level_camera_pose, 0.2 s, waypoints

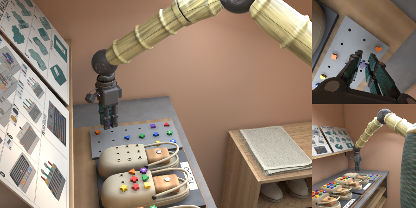R -167 782 1153, 0 100 0, -47 0 88, 20. Camera 870, 0 52 85, 100 0 0
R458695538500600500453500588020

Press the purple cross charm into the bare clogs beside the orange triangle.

R460687529500600500458500591014
